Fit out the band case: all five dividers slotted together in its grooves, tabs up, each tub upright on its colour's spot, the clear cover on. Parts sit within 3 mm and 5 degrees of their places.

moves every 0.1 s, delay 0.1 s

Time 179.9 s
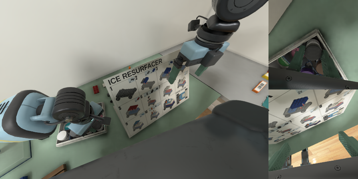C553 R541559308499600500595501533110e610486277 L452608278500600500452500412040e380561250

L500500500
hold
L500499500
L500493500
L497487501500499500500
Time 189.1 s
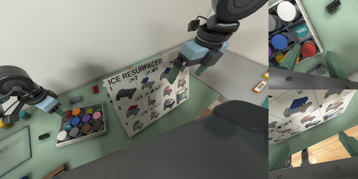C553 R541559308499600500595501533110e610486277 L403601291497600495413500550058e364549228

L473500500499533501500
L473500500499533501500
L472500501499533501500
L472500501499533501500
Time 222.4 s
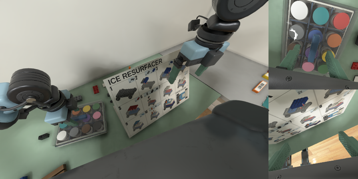C553 R541559308499600500595501533110e610486277 L429591283500600500472500596060e367545237

L482467477
L481470475
L484477478
L489485486
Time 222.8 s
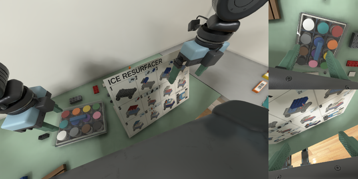C552 R541559308499600500595501533110e610486277 L423579274500600501472499596060e362539226

L494492493
hold
hold
hold
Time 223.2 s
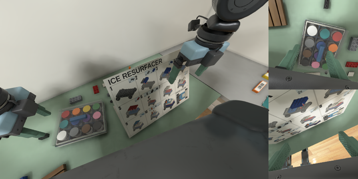C553 R541559308499600500595501533110e610486277 L420576271500600500473500596060e361538223

hold
hold
hold
hold
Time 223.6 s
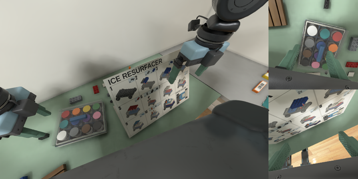C553 R541559308499600500595501533110e610486277 L420576271500600500472500596060e361538223

hold
hold
hold
hold
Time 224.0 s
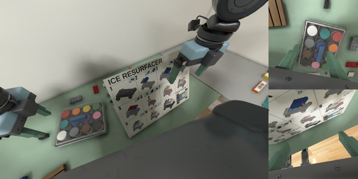C553 R541559308499600500595501533110e610486277 L421576271500600500472500596060e361538223

done
